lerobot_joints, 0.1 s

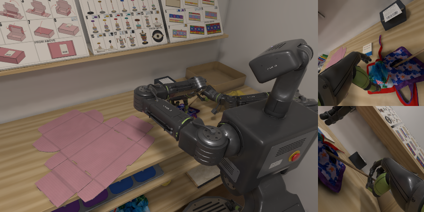R joints 65 50 -90 113 -25 -48 84, 582 -128 810, 76 6 -64, 57 41 71, 0, tips 20 36 107, 21 52 108, 7 45 63, -10 42 56, -22 42 51. L joints 93 21 -94 105 57 -101 111, 494 65 820, 1 0 -100, -87 -49 -1, 86, tips 15 3 125, 21 -98 126, 4 -98 125, -10 -38 59, -21 -38 55. Torso joints 263. Base. Camera -291 546 1466, 75 -34 -57, -40 -91 2
{"right_j1.pos": 65.1, "right_j2.pos": 49.5, "right_j3.pos": -89.6, "right_j4.pos": 112.7, "right_j5.pos": -25.5, "right_j6.pos": -48.1, "right_j7.pos": 83.9, "right_grip.pos": 0, "right_thumb_x.pos": 19.7, "right_thumb_y.pos": 36.3, "right_thumb_z.pos": 106.7, "right_index_x.pos": 21.3, "right_index_y.pos": 51.9, "right_index_z.pos": 108.0, "right_middle_x.pos": 6.5, "right_middle_y.pos": 44.6, "right_middle_z.pos": 62.7, "right_ring_x.pos": -10.0, "right_ring_y.pos": 42.5, "right_ring_z.pos": 56.0, "right_little_x.pos": -21.9, "right_little_y.pos": 41.5, "right_little_z.pos": 50.8, "left_j1.pos": 92.7, "left_j2.pos": 21.3, "left_j3.pos": -94.2, "left_j4.pos": 105.5, "left_j5.pos": 56.9, "left_j6.pos": -100.7, "left_j7.pos": 111.4, "left_grip.pos": 89, "left_thumb_x.pos": 15.4, "left_thumb_y.pos": 2.6, "left_thumb_z.pos": 124.7, "left_index_x.pos": 21.0, "left_index_y.pos": -97.9, "left_index_z.pos": 125.8, "left_middle_x.pos": 4.1, "left_middle_y.pos": -98.3, "left_middle_z.pos": 125.4, "left_ring_x.pos": -9.8, "left_ring_y.pos": -37.7, "left_ring_z.pos": 59.3, "left_little_x.pos": -21.5, "left_little_y.pos": -38.1, "left_little_z.pos": 54.8, "t1.pos": 263.3, "forward.pos": 0.0, "left.pos": 0.0, "turn_left.pos": 0.0}

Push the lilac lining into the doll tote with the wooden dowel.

{"right_j1.pos": 65.1, "right_j2.pos": 49.5, "right_j3.pos": -89.6, "right_j4.pos": 112.7, "right_j5.pos": -25.5, "right_j6.pos": -48.1, "right_j7.pos": 83.9, "right_grip.pos": 0, "right_thumb_x.pos": 20.7, "right_thumb_y.pos": 43.4, "right_thumb_z.pos": 103.6, "right_index_x.pos": 20.8, "right_index_y.pos": 44.3, "right_index_z.pos": 102.7, "right_middle_x.pos": 6.6, "right_middle_y.pos": 44.7, "right_middle_z.pos": 62.6, "right_ring_x.pos": -10.1, "right_ring_y.pos": 42.7, "right_ring_z.pos": 56.0, "right_little_x.pos": -21.5, "right_little_y.pos": 41.5, "right_little_z.pos": 50.7, "left_j1.pos": 92.4, "left_j2.pos": 20.7, "left_j3.pos": -94.4, "left_j4.pos": 104.9, "left_j5.pos": 56.6, "left_j6.pos": -100.5, "left_j7.pos": 111.6, "left_grip.pos": 89, "left_thumb_x.pos": 15.2, "left_thumb_y.pos": 3.3, "left_thumb_z.pos": 124.3, "left_index_x.pos": 21.1, "left_index_y.pos": -97.5, "left_index_z.pos": 126.0, "left_middle_x.pos": 4.2, "left_middle_y.pos": -98.3, "left_middle_z.pos": 125.5, "left_ring_x.pos": -10.0, "left_ring_y.pos": -37.7, "left_ring_z.pos": 58.9, "left_little_x.pos": -21.1, "left_little_y.pos": -38.1, "left_little_z.pos": 54.9, "t1.pos": 263.3, "forward.pos": 0.0, "left.pos": 0.0, "turn_left.pos": 0.0}
